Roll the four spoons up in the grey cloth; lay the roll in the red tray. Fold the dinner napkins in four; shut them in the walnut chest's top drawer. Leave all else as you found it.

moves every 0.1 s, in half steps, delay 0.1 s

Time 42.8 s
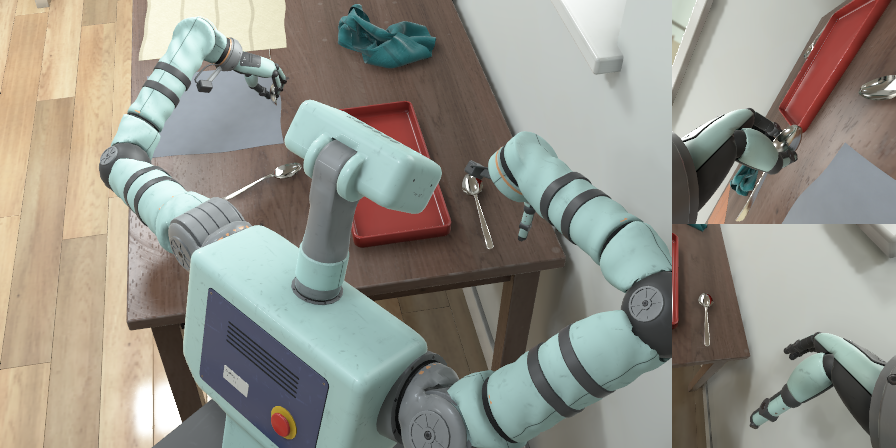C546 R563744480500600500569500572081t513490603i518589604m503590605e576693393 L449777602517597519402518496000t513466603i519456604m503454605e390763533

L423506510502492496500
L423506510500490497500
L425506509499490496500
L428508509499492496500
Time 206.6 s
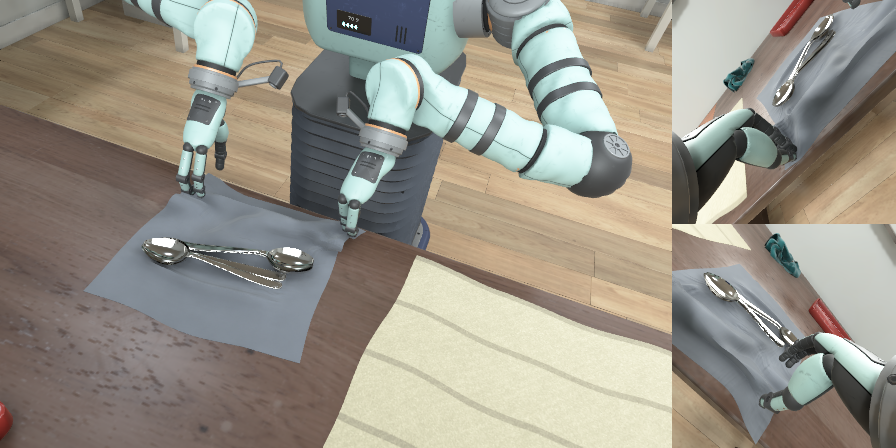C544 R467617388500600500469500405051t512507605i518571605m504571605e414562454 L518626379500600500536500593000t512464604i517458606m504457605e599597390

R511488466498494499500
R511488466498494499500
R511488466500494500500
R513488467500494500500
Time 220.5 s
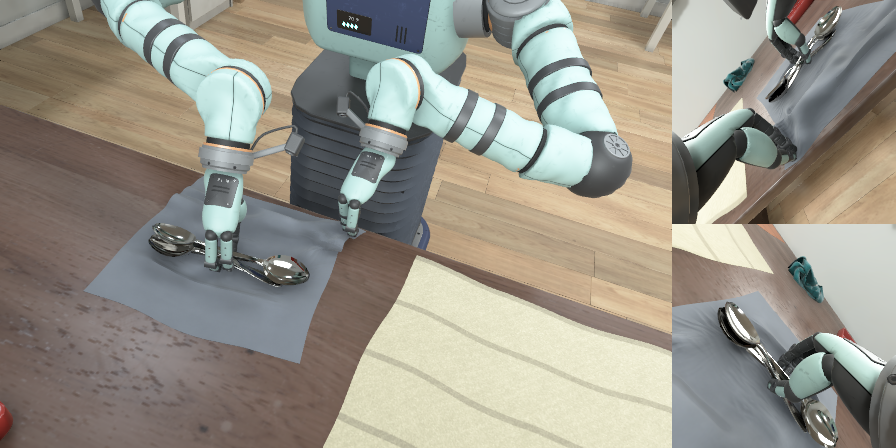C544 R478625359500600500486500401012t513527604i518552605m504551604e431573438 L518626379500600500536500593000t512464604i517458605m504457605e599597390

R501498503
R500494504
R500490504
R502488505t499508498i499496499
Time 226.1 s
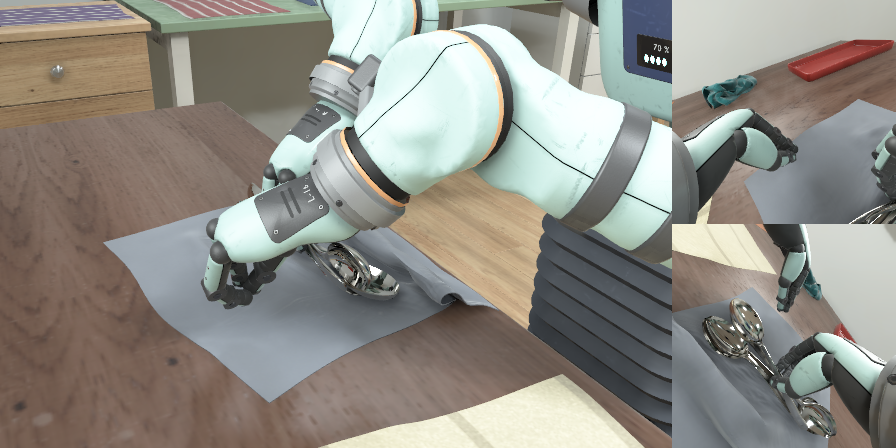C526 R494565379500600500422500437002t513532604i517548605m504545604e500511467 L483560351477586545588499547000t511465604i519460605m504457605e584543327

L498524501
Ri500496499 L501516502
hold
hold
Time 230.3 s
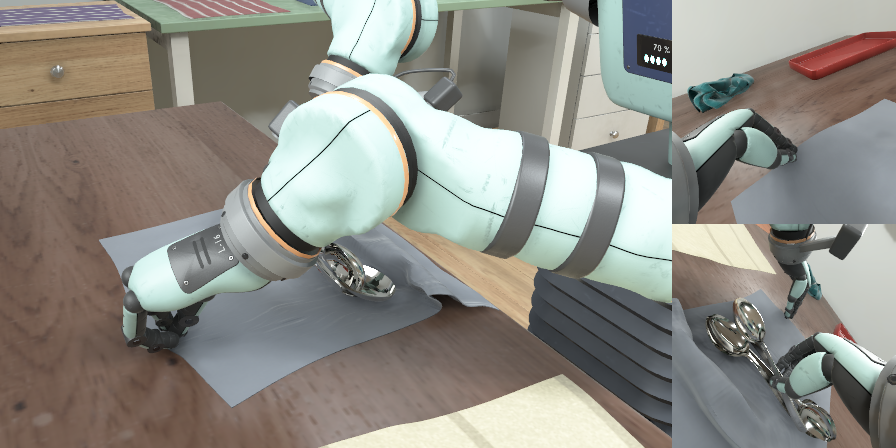C526 R493565379500600500422500437003t513532604i518549605m503545604e500511468 L471566347477587544588499547000t511465604i518459605m504457605e575541334

Rt500497500i500502500m500503500 L515472499501500502500
Rt500497500i500503500m500503500 L516474498
Rt500491501i500507500m500509501 L519480500i500502499
Rt499491501i500508500m500509501 L521482499
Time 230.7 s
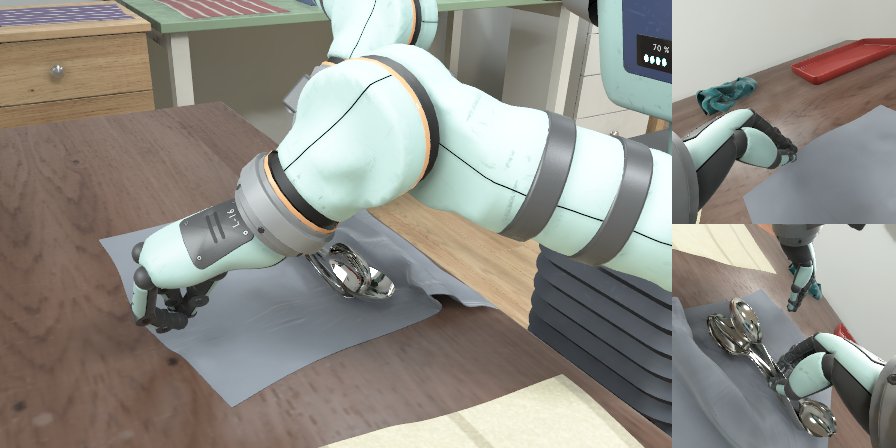C526 R493565379500600500422500437009t513529604i518552605m503548604e500511468 L474561346476586544588500547000t511465604i518459605m504457605e578541332

Rt499492501i500507500 L525484498t502495498
R503498501i500505500 L525486500t501496499i500501500
Rt500499500i500499500 L525486500
R501498502 L525486500500500500500
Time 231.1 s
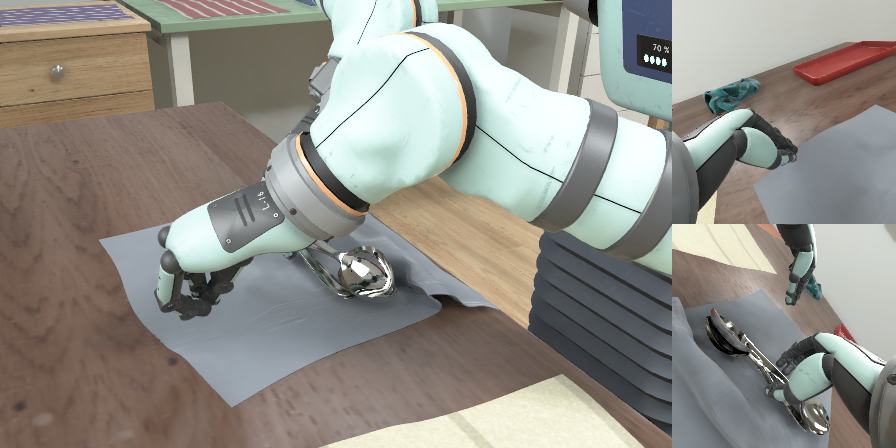C526 R494565379500600500422500437027t512520605i518560605m503557605e500511468 L478559346476587544588500547000t511465604i518460605m504457605e581541328

L525486500
Rt500501500 L525486500
L527488499
R503498501 L525488500i500501499
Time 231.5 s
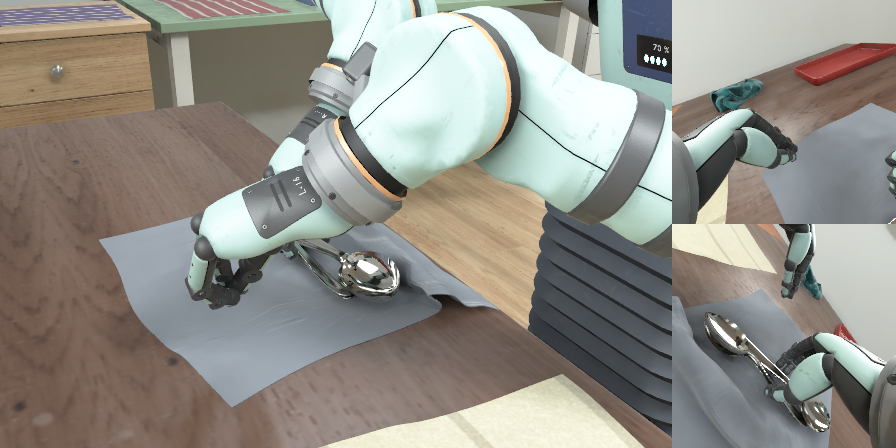C526 R493565379500600500422500437026t513519605i518558605m503557605e500512468 L484556346476586544588500548000t511464604i518458605m504457605e585541325

Rt500502499 L525486500
L525486500
R501498502 L525486500t501497499
L523486500
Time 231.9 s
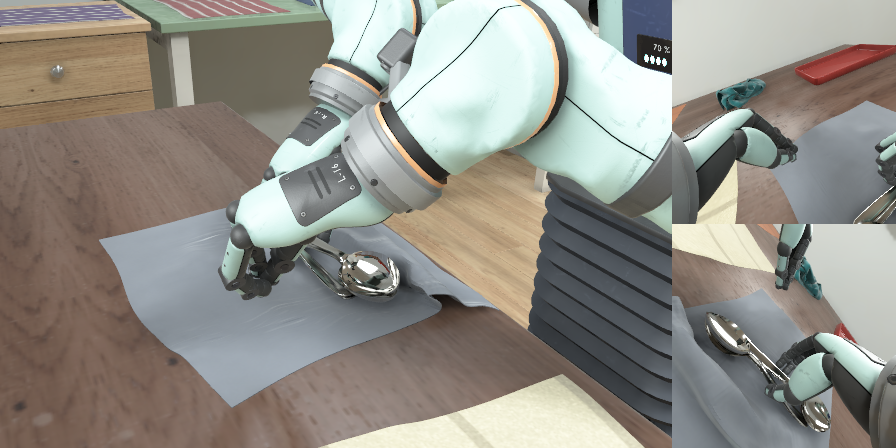C526 R494565379500600500422500437025t513520604i518558605m503557605e500512468 L489554345476587544588500548000t511464604i518459605m504457605e589541322

Rt500501500i500499500 L519488500t501497499i500499500
L515490499
L509494501
hold
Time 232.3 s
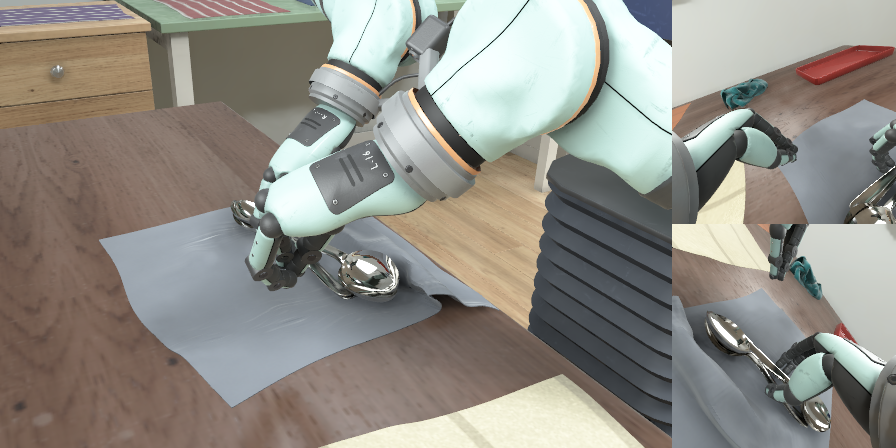C526 R493565379500600500422500437025t513521604i518558605m503557605e500512468 L493552345476586544588500547000t511465604i518459605m504457605e592541320

Lm500501500
hold
R503498501
Lt501497498i501499500
hold
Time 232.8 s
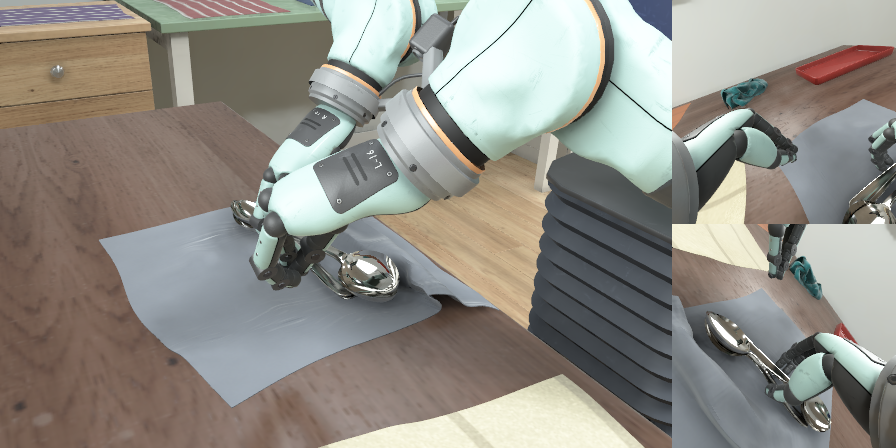C526 R494566379500600500422500437025t513521604i518558605m503557605e500512467 L493552345476586544588500547000t511465605i518459605m504457605e593541319

hold
L501496504
Rt500501501 Li500499500
L501498502
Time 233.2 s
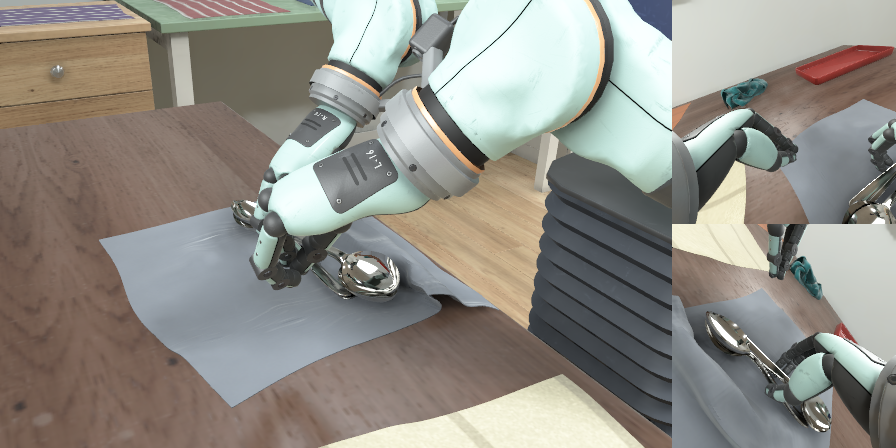C526 R494566379500600500422500437025t513521604i518558605m503557605e500512467 L493552345476586544588500547000t511465604i519460605m504457605e593541320

hold
Rt500501500
L505496502
Rt500501499 L511496507498500501500
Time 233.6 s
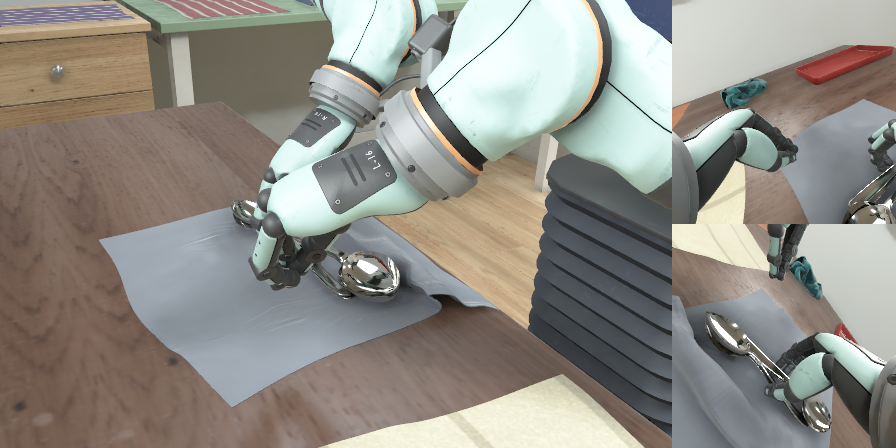C526 R494566379500600500422500437025t513521605i518558605m503557605e500512467 L493552345476586544588500547000t511465604i519460605m504458605e592541320

L519498510497500499500
L526500514495500498500
L534500518495500498500
L539498520495500498500
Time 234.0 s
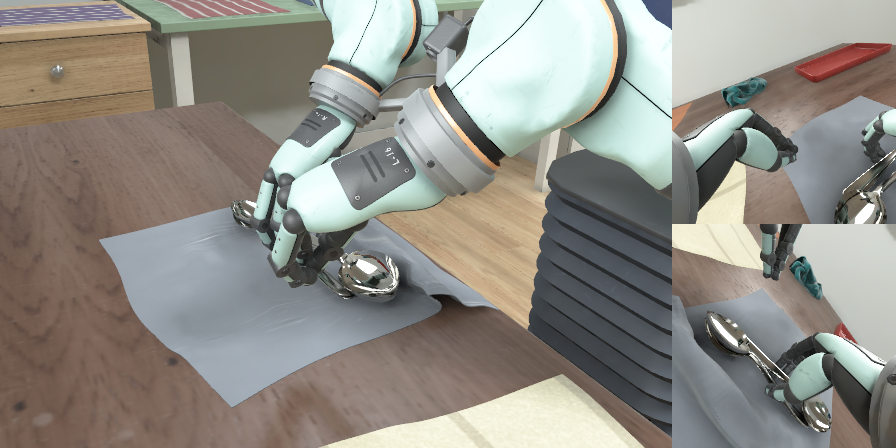C526 R494566379500600500422500437024t513521605i518558605m503557605e500512467 L497552346477588542588500548000t511465604i519460605m504458605e595541318

L539500520494500496500
Ri500499499 L539500520494500496500
L539500520495500498500
L540500522495502498500
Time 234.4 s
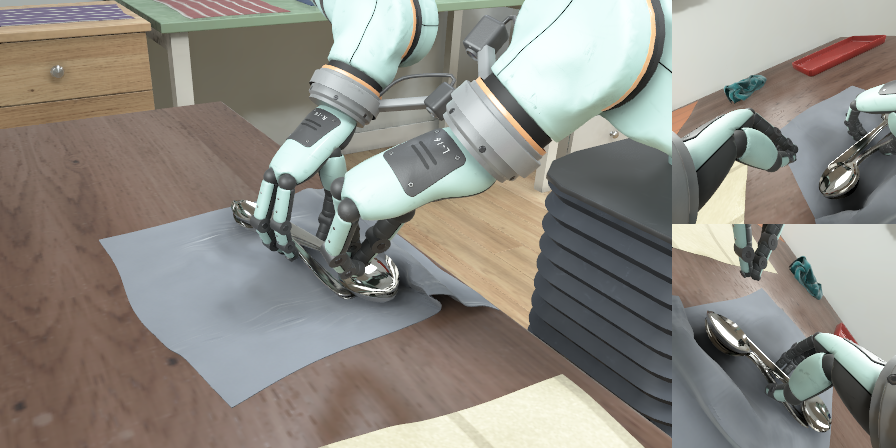C526 R494566379500600500422500437024t513521604i518558605m503557605e500512467 L505553350478590538588501548000t511465604i519460605m504458605e599540316

Ri500499500 L540500522494502496500
L538500523494500496500
L537502521494500496500
R501498502 L535506522494500496500
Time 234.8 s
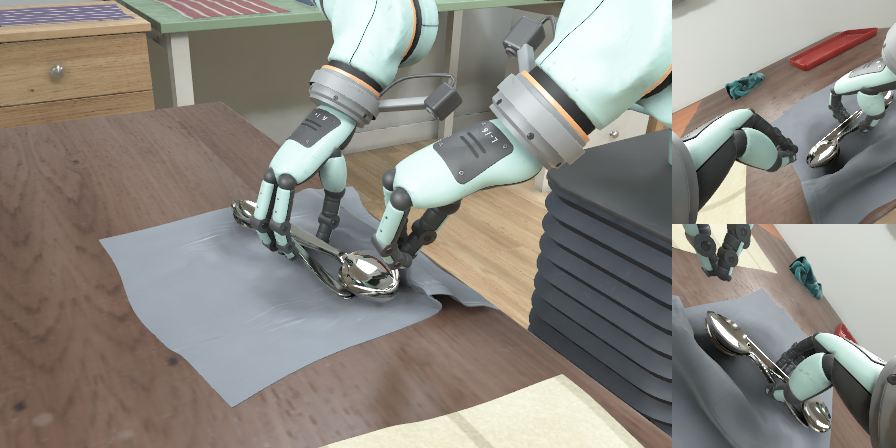C526 R494566379500600500422500437024t513521604i518558605m503557605e500512467 L514554355480592534588501548000t511465604i519460605m504458605e603540314

L531512523494500494500
Ri500499501 L529516524492500494500
R501500504 L526520525490500495500
L522524522492500494500
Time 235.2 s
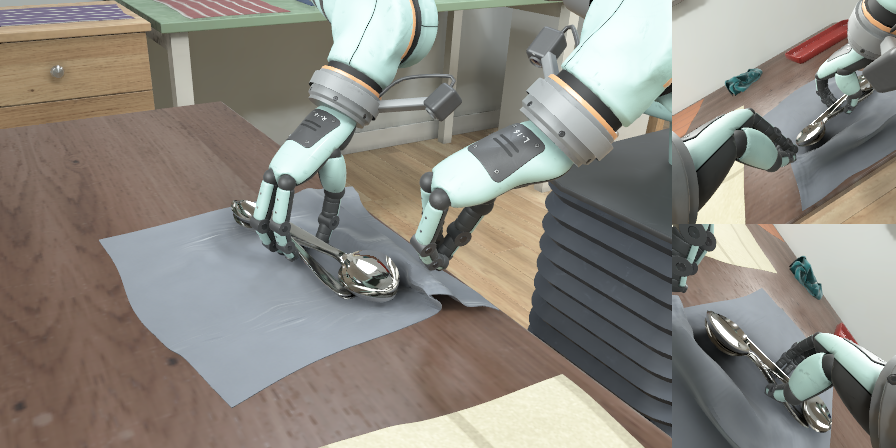C526 R493566379500600500422500437024t513521604i518558605m503557605e500512467 L521557359484594529588501548000t511465604i519460605m504458605e605539313

R501500502 L517526517492500494500
R503502501 L510528511t500497499
R503502501i500499499 L506526506497502497500
L503518503
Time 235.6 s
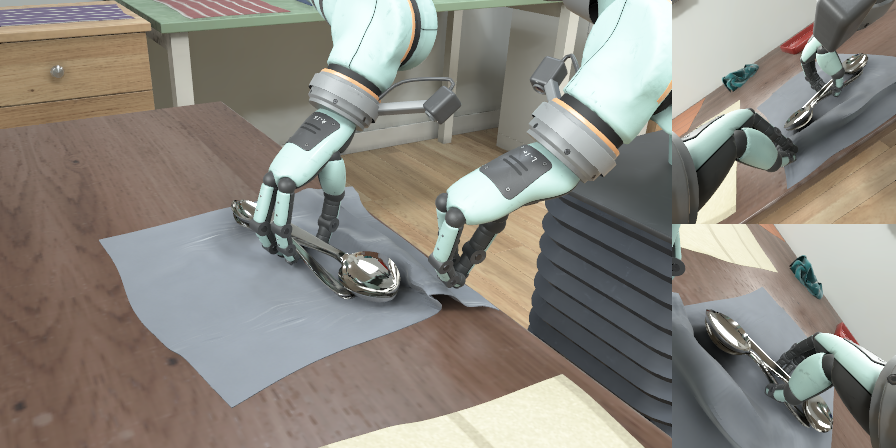C526 R493567379500600500422500437024t513521604i518557606m503557605e500512467 L524564362487596524588501548000t511465604i519460605m504458605e604541314

R501498502i500500499 L501510504t501496499i500500499
Rt500500499i500501500
Rt500500499 Lt501495499i500501499
Rt500499500
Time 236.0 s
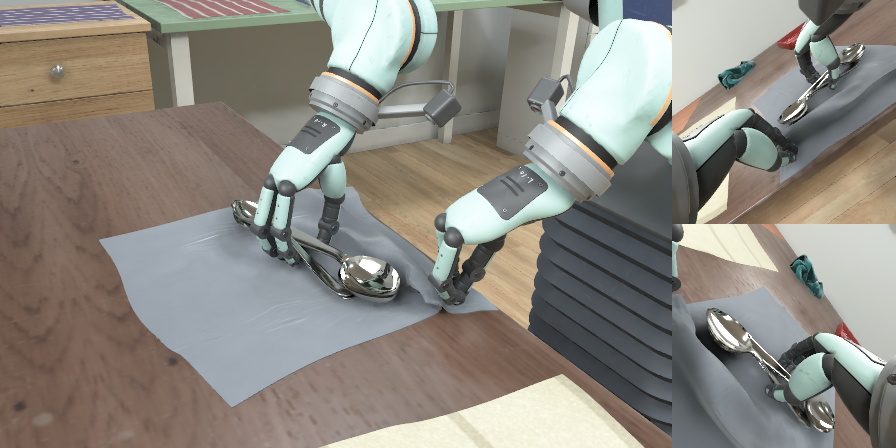C526 R493567379500600500422500437024t513521604i518557605m503557605e500513467 L525567363488597523588500547000t511465604i519460605m504458605e605543315

Rt500500501 Lt502495499i499501500
hold
Lt502495499
Lt502494499i499503499
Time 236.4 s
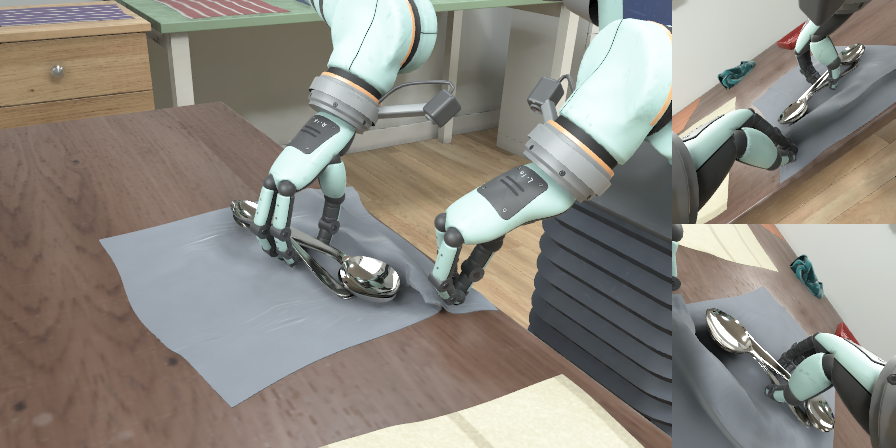C526 R493567379500600500422500437025t513520605i518558605m503557605e500513467 L525567363488597523588500547000t511465604i518459605m504457605e605543315

hold
Lt502495499
hold
R503498501 L501498502
R503500501 L501500502
R501500502
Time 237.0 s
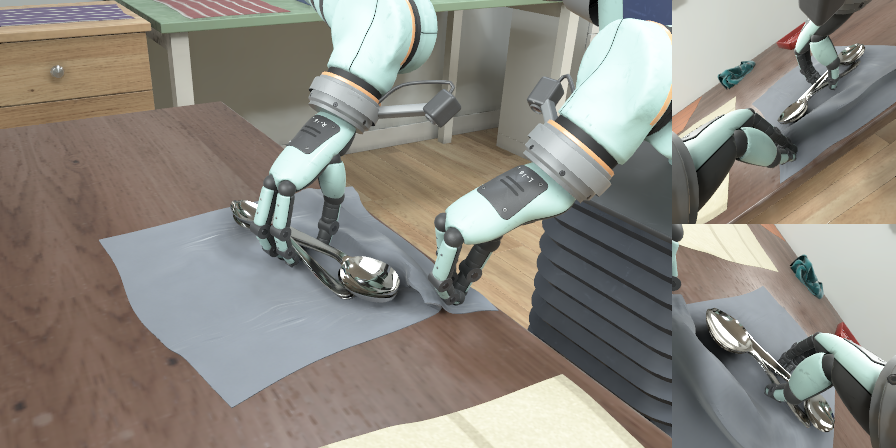C526 R494567379500600500422500437024t513520605i518558605m503557605e500513467 L525567363488597523588500547000t511464605i518459605m504457605e605543315

hold
R501498502
R501500502
hold
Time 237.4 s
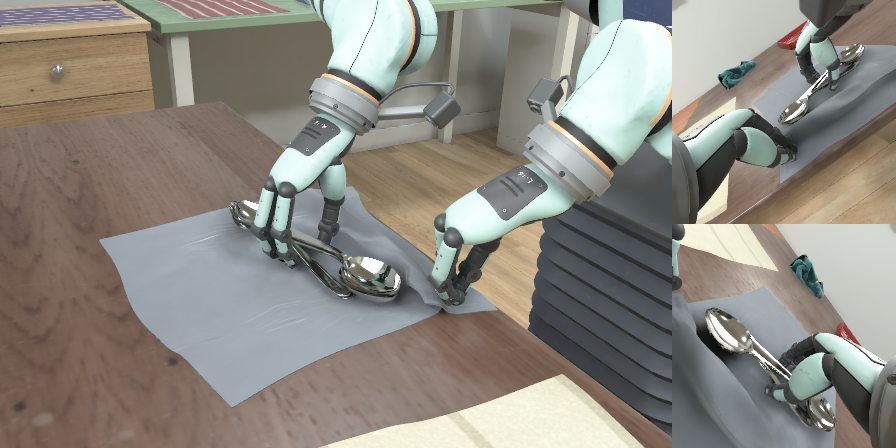C526 R494567379500600500422500437024t513521605i518558605m503557605e500513467 L525567363488597523588500547000t511464605i518459605m504457605e605543315

Rt500501499 L501500502
hold
hold
hold
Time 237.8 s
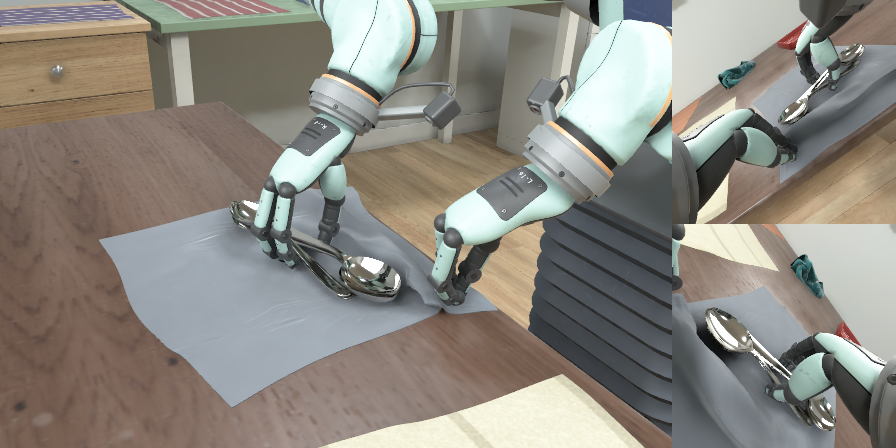C526 R494568379500600500422500437024t513521604i518557605m503557605e500513467 L524567363488597523588500547000t511464605i518459605m504458605e605543315

hold
hold
hold
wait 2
L503500503
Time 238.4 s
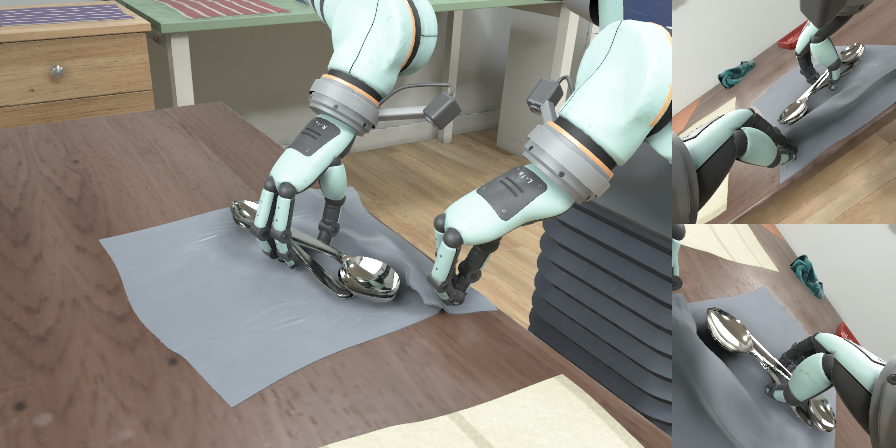C526 R494568379500600500422500437024t513521604i518557605m503557605e500513467 L524567363488597523588500547000t511464605i518459605m504458604e605543315

R501500502 L506500504
L508498506
L510498505
Rt500500501 L510500505
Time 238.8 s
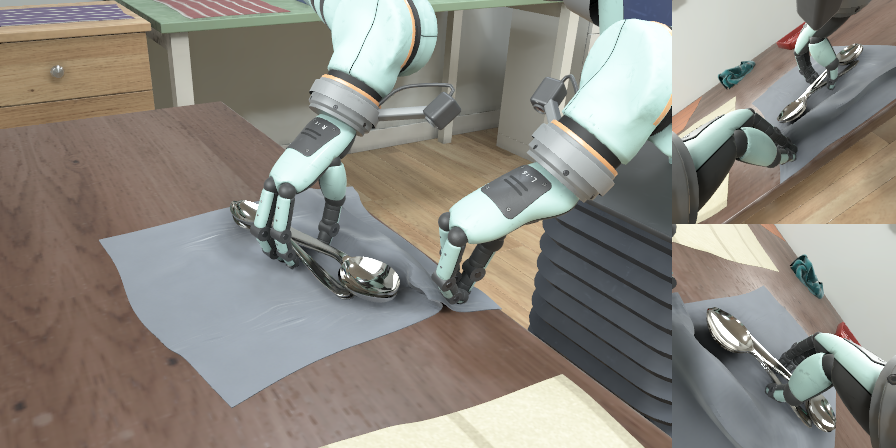C526 R493568379500600500422500437024t513521604i518557605m503557605e500513467 L526567363488597523588500547000t511464605i518459605m504457605e605543315

L511500507
L511500507
Ri500501500 L509500507
Rt499499500 L509502507
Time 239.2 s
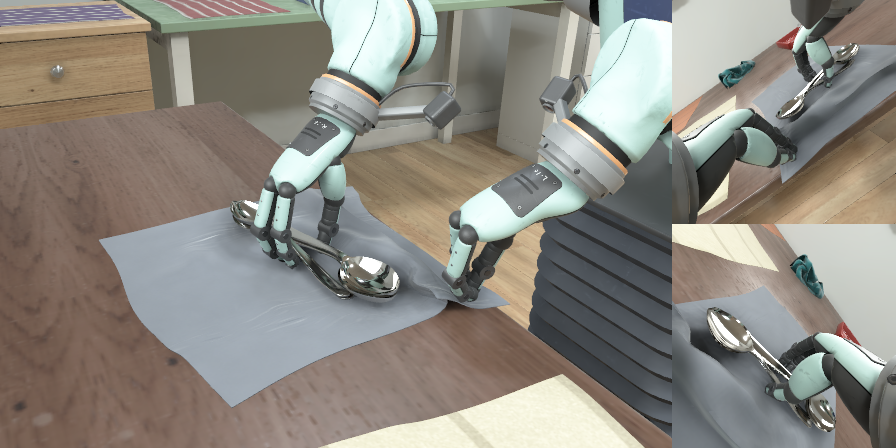C526 R494568379500600500422500437023t513522605i518558605m503557605e500513467 L528567364487597523588500547000t511464605i518459605m504457605e606543314

L511500507
Ri500499500 L508500506
L506502504
hold
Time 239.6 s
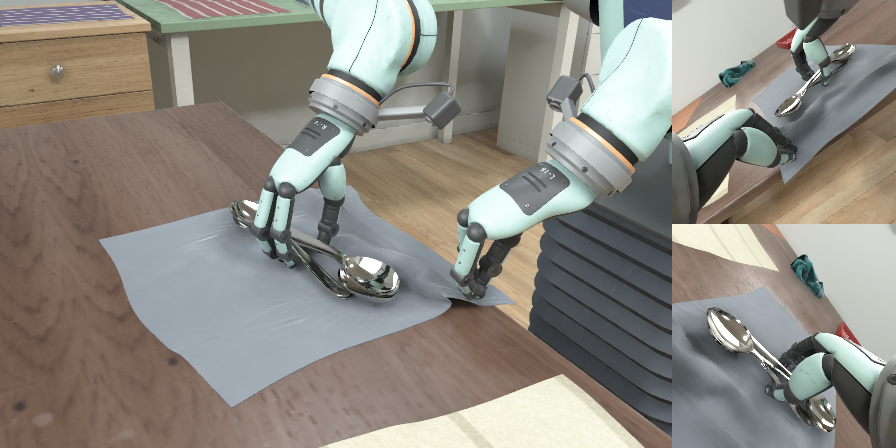C526 R494568379500600500422500437024t513521605i518558605m503557605e500513467 L529567365487597523588500547000t511464605i518459605m504457605e606543314

L503500503
Rt499499500
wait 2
Ri500501500
hold
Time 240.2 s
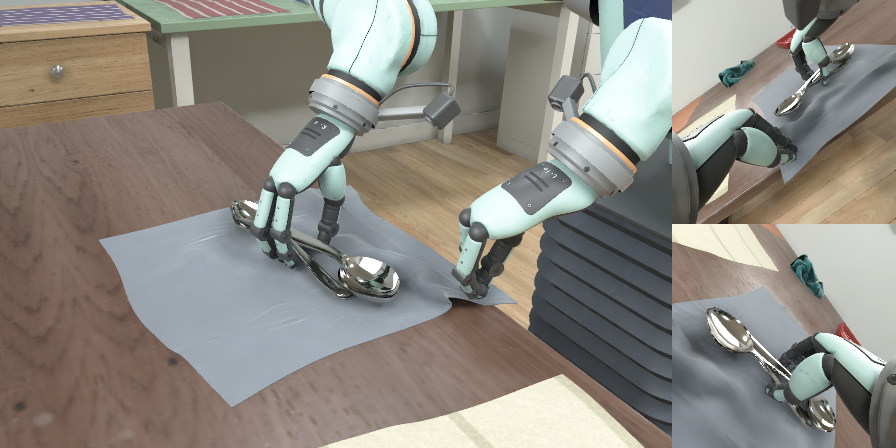C526 R493568379500600500422500437024t513521604i518557605m503557605e500513467 L530567365488597523588500547000t511464605i518459605m504458604e606543314

hold
hold
hold
hold
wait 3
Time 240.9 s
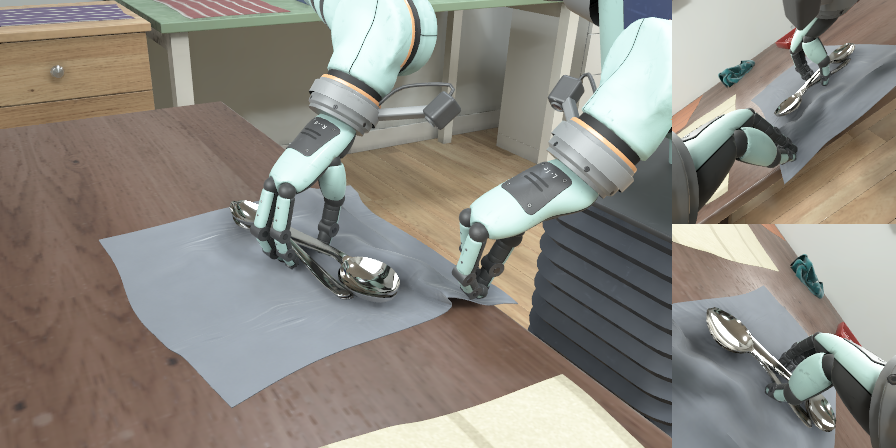C526 R494568379500600500422500437024t513521604i518558605m503557605e500513467 L530567365488597523588500547000t511464605i518459605m504458604e606543314

hold
Rt499498500
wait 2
Ri500500501
hold
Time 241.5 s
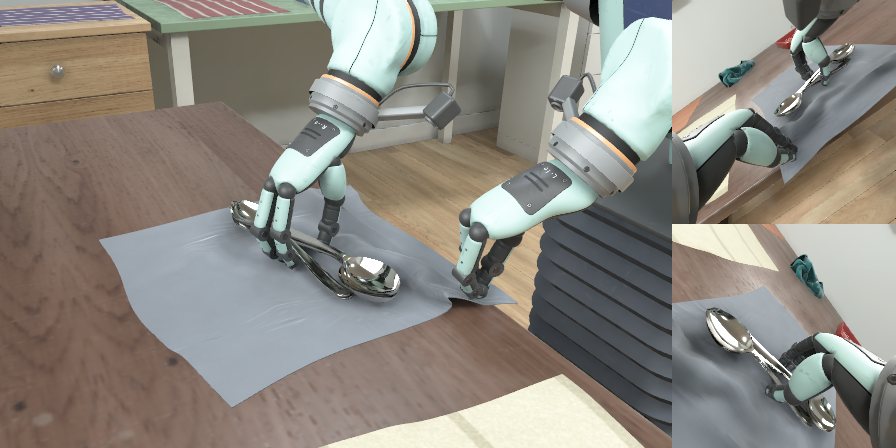C526 R493568379500600500422500437025t512520604i518558605m503557605e500513467 L530567365488597523588500547000t511464605i518459605m504458604e606543314

hold
Rt500501500
hold
Ri500501500
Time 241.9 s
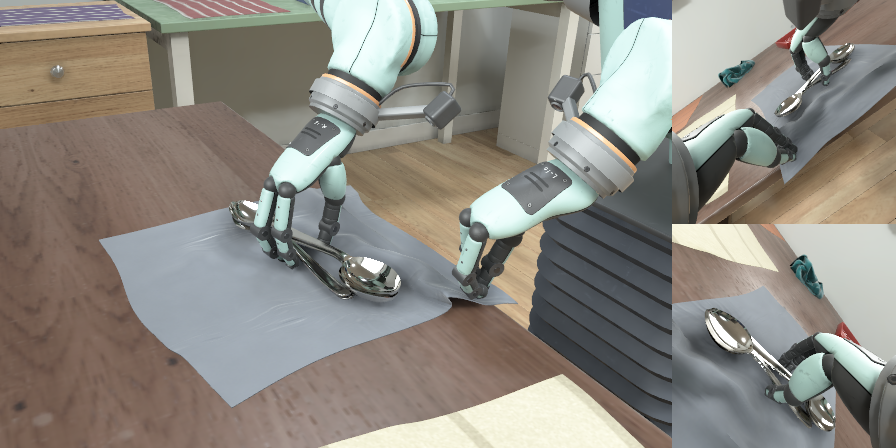C526 R493567379500600500422500437025t512520604i518557606m503557605e500513467 L530567365488597523588500547000t511464605i518459605m504457604e606543314

hold
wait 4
Ri500501500
hold
hold
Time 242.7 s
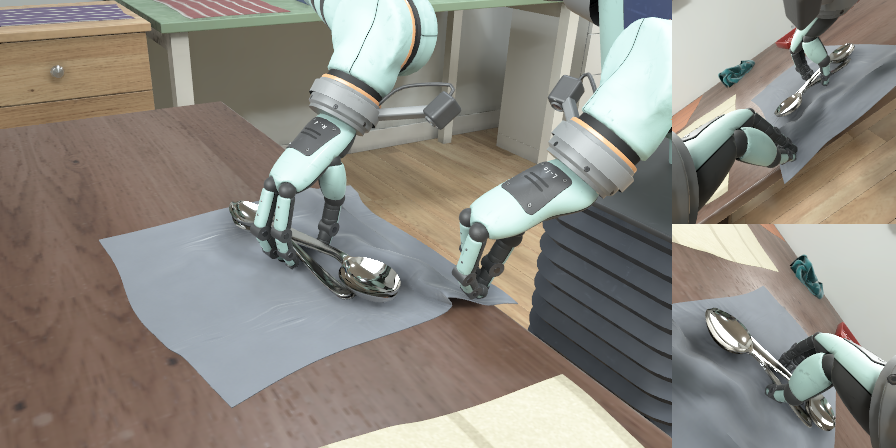C526 R493568379500600500422500437024t512520604i518557606m503557605e500513467 L530567365488597523588500547000t511464605i518459605m504457604e606543314

Rt501501500
Ri500501500
hold
hold
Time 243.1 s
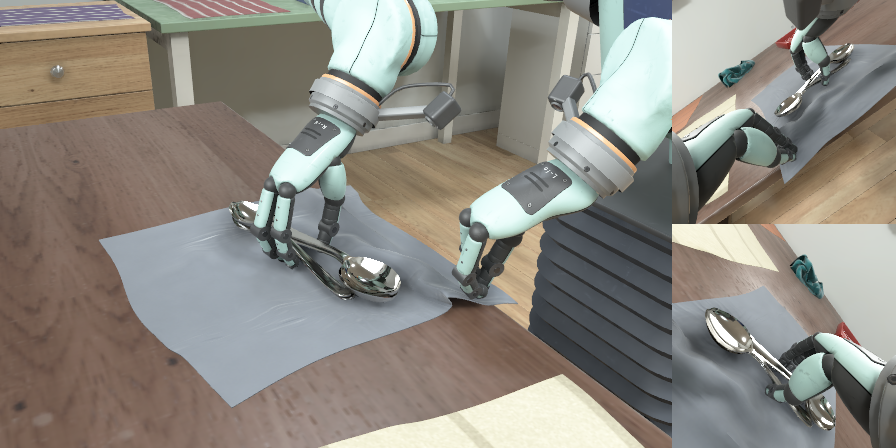C526 R493568379500600500422500437024t512521604i518557605m503557605e500513467 L530567365488597523588500547000t511464605i518459605m504457604e606543314

hold
hold
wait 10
Ri499501500
hold
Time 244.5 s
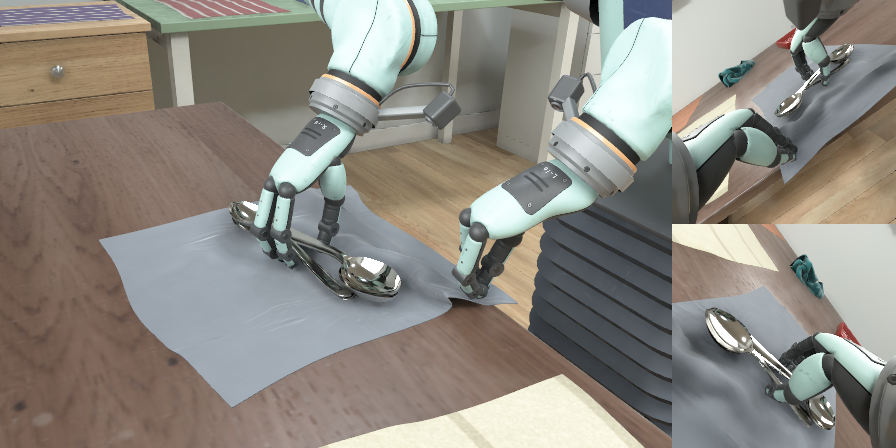C526 R494568379500600500422500437024t513521604i518558605m503557605e500513467 L530567365488597523588500547000t511464605i518459605m504457604e606543314

hold
hold
hold
Ri501500500
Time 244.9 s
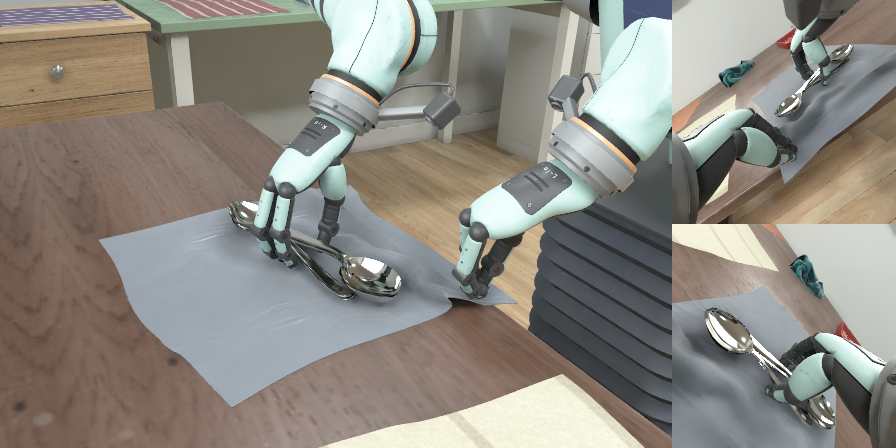C526 R494568379500600500422500437024t513521604i517558605m503557605e500513467 L530567365488597523588500547000t511464605i518459605m504457604e606543314

hold
hold
hold
hold
Rt501501500
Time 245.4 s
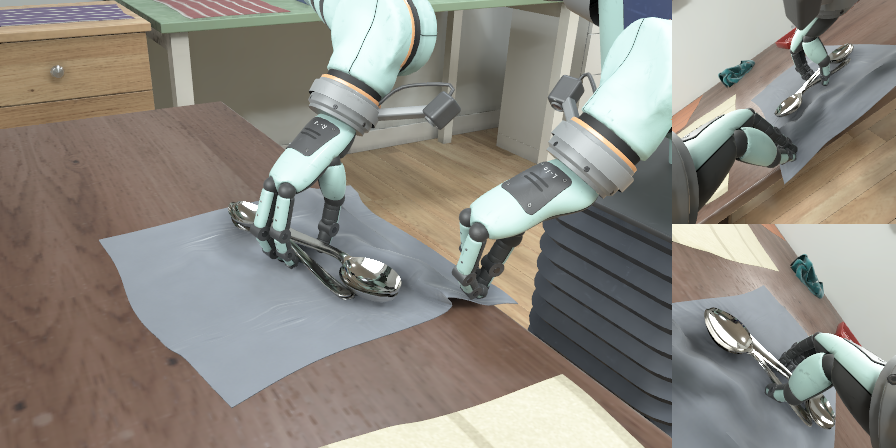C526 R493568379500600500422500437024t513521604i518558605m503557605e500513467 L530567365488597523588500547000t511464605i518459605m504457604e606543314

hold
Rt501502501i500500501
hold
hold
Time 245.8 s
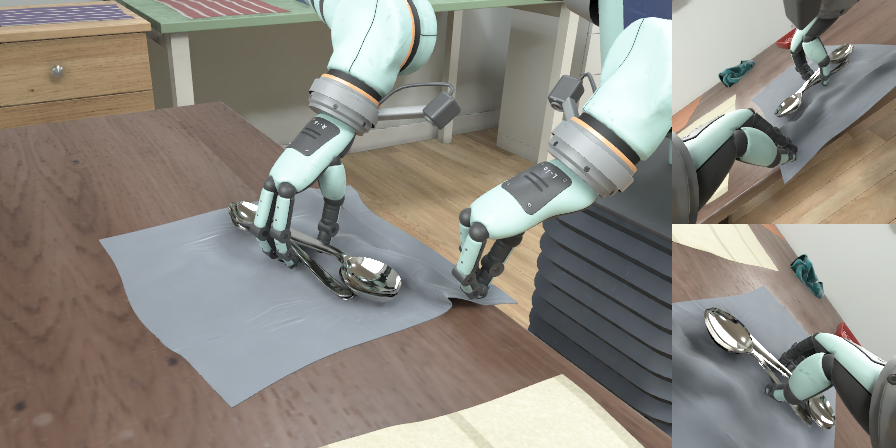C526 R493567379500600500422500437024t513521605i518558606m503557605e500513467 L530567365488597523588500547000t511464605i518459605m504457605e606543314

Rt501501500
hold
Ri500500499
Rt501501499
